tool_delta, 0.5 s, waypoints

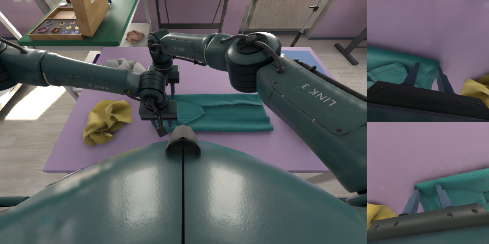R -70 461 428, 0 99 -13, 100 0 0, 42. L -74 462 290, 0 99 13, -100 0 0, 42. Base. Head 0 57. Camera 1310, 0 84 54, 100 0 0

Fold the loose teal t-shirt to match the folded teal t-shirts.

R500501510 L501500509
